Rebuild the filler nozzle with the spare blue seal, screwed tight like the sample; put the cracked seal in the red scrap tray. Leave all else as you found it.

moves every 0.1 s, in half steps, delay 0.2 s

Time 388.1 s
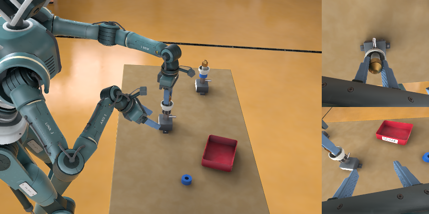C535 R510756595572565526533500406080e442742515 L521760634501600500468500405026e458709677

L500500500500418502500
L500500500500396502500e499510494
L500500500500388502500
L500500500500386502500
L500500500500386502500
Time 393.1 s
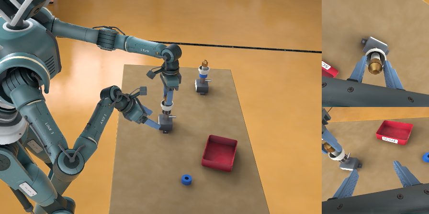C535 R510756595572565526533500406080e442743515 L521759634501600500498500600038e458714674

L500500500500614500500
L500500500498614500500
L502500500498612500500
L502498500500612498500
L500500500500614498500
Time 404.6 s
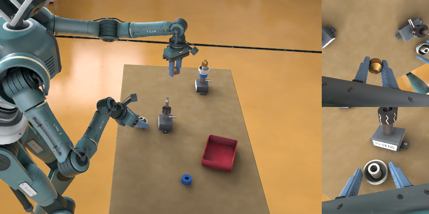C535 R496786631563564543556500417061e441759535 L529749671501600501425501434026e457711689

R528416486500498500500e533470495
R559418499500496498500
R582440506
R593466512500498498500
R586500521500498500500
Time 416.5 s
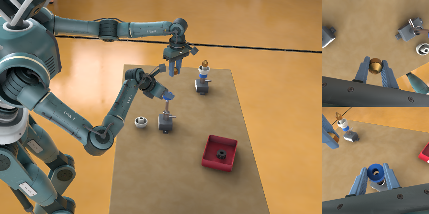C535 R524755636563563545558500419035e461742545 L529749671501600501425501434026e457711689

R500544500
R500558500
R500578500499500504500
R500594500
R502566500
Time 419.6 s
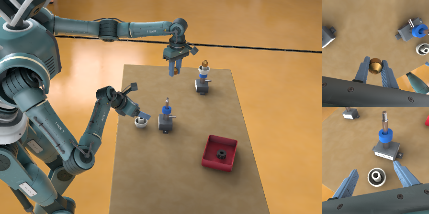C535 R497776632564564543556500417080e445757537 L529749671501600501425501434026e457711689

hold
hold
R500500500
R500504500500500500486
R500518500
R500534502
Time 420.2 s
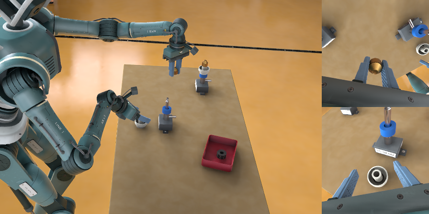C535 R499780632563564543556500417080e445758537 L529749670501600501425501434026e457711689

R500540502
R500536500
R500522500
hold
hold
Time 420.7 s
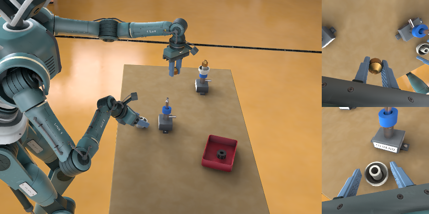C535 R499788633563564543556500417066e442760537 L529749670501600501425501434026e457711689

R500500500500500500482
hold
hold
hold
R500496500
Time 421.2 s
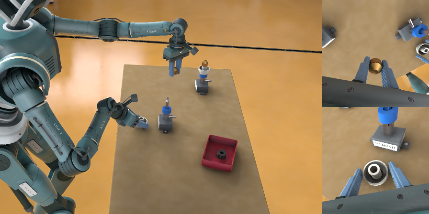C535 R499788633563564543556500417051e442760537 L529749670501600501425501434026e457711689

R500478500
R502456500500500500496
R510430500e523482506
R520412501e533474509
R528402502500498500500e545464513
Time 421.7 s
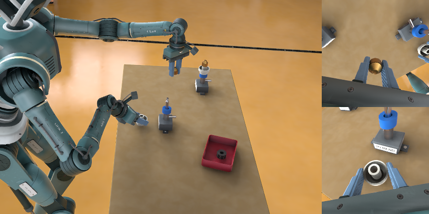C535 R499780633563564543556500417051e445757538 L529749670501600501425501434026e457711689

R536402503e548458515
R542402504e550456520
R550408505498498500500e547454523
R566436508
R578464508500498500500
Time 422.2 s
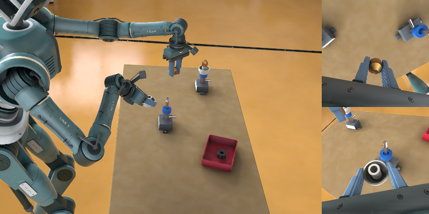C535 R508756634563564544557500418051e458746542 L529749670501600501425501434026e457711689

R568490508
R550502505500498498500
R524506502
hold
hold
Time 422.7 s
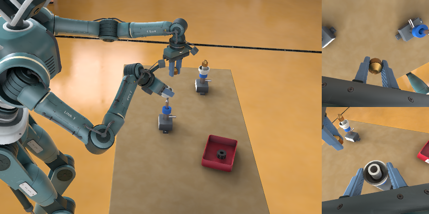C535 R524750635562564545558500419051e462741546 L529749671501600501425501434026e457711689

hold
R500512502
R499524504
R499530504
R500530502
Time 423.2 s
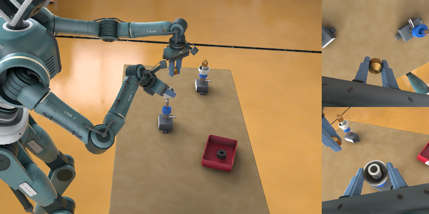C535 R524752635562564545559500419051e462742546 L529749671501600501425501434026e457711689

R500532500
R500534500
R500538500502500500500
R500540500e486520502
R500532500e488518502
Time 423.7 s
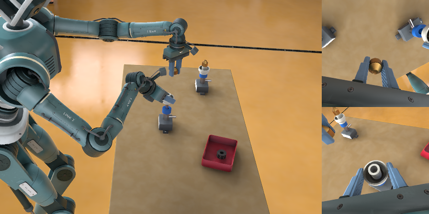C535 R524761636562564545558500419051e459745546 L529749670501600501425501434026e457711689

R500522500
R500510500
hold
hold
R500504500498500502515
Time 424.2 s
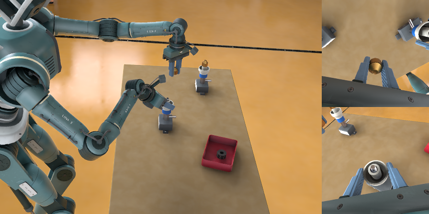C535 R524766636562564545559500419051e457748546 L529749670501600501425501434026e457711689

hold
R502500500500500500500
R500500500
R493494495
R482482487
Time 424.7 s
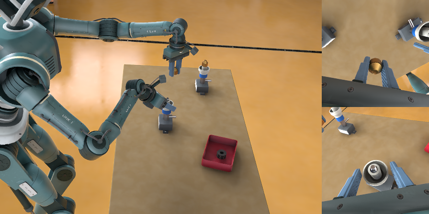C535 R524766636562564545559500419066e457748546 L529749670501600501425501434026e457711689

R472470473500502500500 L498498490
R461464462 L494498473
R462466446500506500500 L489498450
R469474425500514502500 L487498427
R477484410500520502500 L483496412
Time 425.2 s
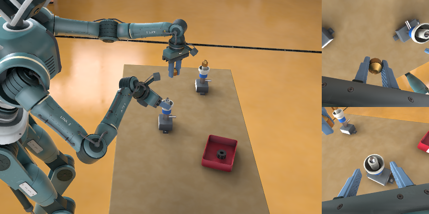C535 R516759626564564543556500417066e455747537 L527749663501600501425501434026e457712687

R482494402500522502500e463496436 L480496406
R486496403500522502500e459494437 L481498408
R488498407498520502500 L483502414
R489498424498518500500 L487506427
R492500444500514500500 L490510448
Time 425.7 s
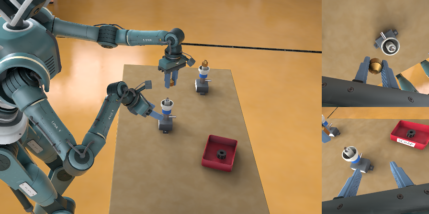C535 R512757603569565531540500408066e446744520 L523748641501600501425501434026e458712676

R497498469500508502500 L494508471
R500500488
R500500498
hold
hold
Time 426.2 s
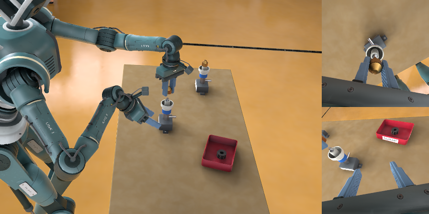C535 R511756595571566526534500406066e443742515 L521750634501600501425501434026e458713671

L500516502
L502532502
L502536502
L500528500
L500522500
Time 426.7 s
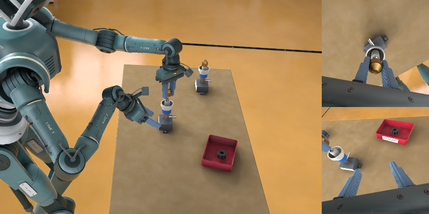C535 R511756595571566526534500406066e443742515 L522755634501600500425501434026e457715671

L500518500500506500500
L500514500500540500500
L500506500500578500500
L502502500500602500500
L502502500498610500500
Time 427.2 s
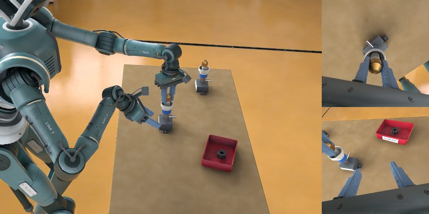C535 R511756595571566526534500406066e443742515 L521759634501600501409501458026e457717672

L502502502498612500500
L502502502500614500500e500500502
L502502502500612500500
L502502502498614500500
L502502502498614500500
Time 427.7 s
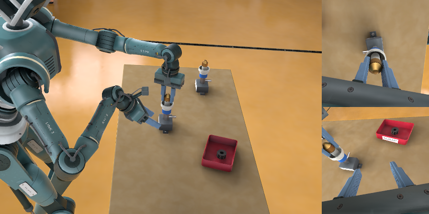C535 R511756595571566526534500406066e443742515 L521759634501600500417500556026e457715673

L502502502498614500500
L502500502498612500500
L502500502498614500500
L502500502498614500500
L502500502498612500500
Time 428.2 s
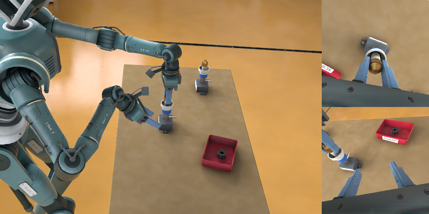C535 R511756595571566526534500406066e443742515 L521759634501600501507499600026e458713674

L502500502498612500500
L502500502498614500500
L502500502498614500500
L502500502498614500500
L502500502498614500500
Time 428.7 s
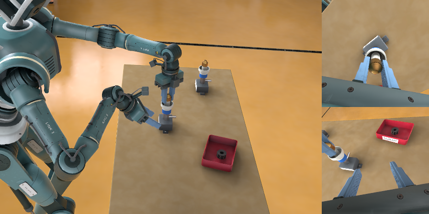C535 R511756595571566526534500406066e443742515 L521759634501600501589499545026e458712675

L502500502498612500500e500502502
L502500502498612500500
L502500502498614500500
L502500502500614500500
L502500500500614500500
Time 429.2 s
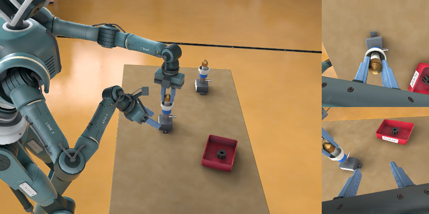C535 R511756595571566526534500406066e443742515 L521759634501600500584500445026e458711676

L502500500500612500500
L502500500500612500500
L502500502498606500500
L502500502498592500500
L502500502500556500500
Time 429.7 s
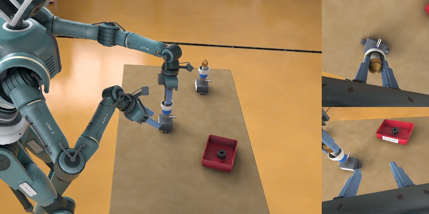C535 R511756595571566526534500406066e443742515 L521759634501600500497500400026e458709676

hold
hold
hold
L502500502500500500510
L502500502500500500508
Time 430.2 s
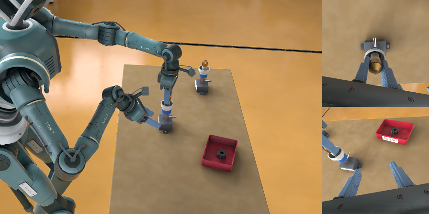C535 R511756595571566526534500406066e443742515 L521759634501600500472501404026e458709676

L502500500
hold
L498500498500478500504
L498500500500442500500
L500500500500412500500
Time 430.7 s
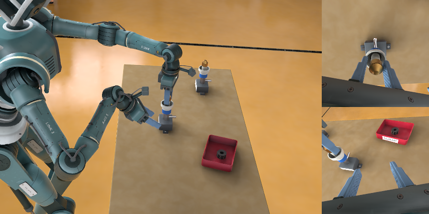C535 R511756595571566526534500406066e443742515 L521760634501600501483501401038e458709676

L500500500500396500500
L500500498500390500500e496512497
L500500500498386500500
L500502500498386500500
L500500502500386502500
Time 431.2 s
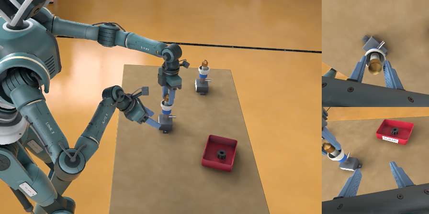C535 R511756595571566526534500406066e443742515 L521760634501600500565499424038e458711676

L498500500500386502500
L498500500500386500500
L500500500500386500500
L500500500500386502500
L500500500500388502500
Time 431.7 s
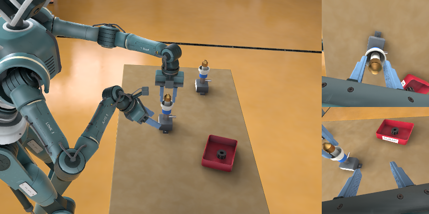C535 R511756595571566526534500406066e443742515 L521759634501600500598499517038e458712676

L500502500500388500500
L500502500500386500500e498512498
L500500500500386500500
L500500500502386502500
L500500500502388502500
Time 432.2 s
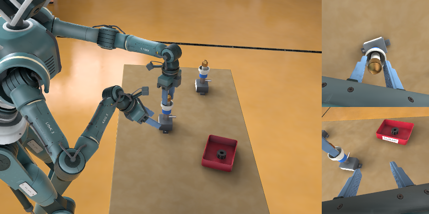C535 R511756595571566526534500406066e443742515 L521760634501600500535500594038e458713675

L500500500500386500500
L498500500500386500500
L500500500500386500500e496512497
L500500500500388500500
L498500500500386500500
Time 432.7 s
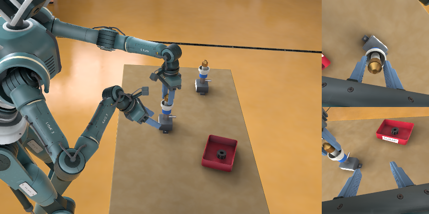C535 R511756595571566526534500406066e443742515 L521759634501600500436501577038e458715674

L500500500500386502500
L500500500500394502500
L500500500502404500500
L500500500502432500500
L500500500500468500500
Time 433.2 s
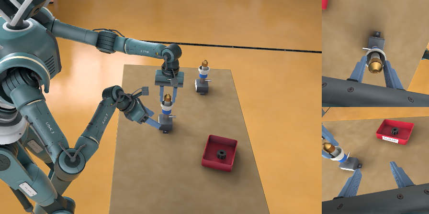C535 R511756595571566526534500406066e443742515 L521759634501600500400501490038e457717673

hold
hold
L500500500500500500462
hold
hold
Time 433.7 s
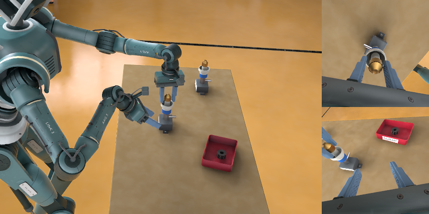C535 R511756595571566526534500406066e443742515 L521759634501600500403501476033e457717673

hold
hold
hold
L500500500500522500500
L500500500500562500500
L500500500500594500500e500500500
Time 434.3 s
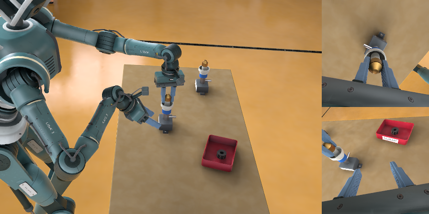C535 R511756595571566526534500406066e443742515 L521759634501600500402501481026e457717673

L500500500500608500500
L500500500500612500500
L498500500500614500500
L498500500500614500500
L498500500500614500500
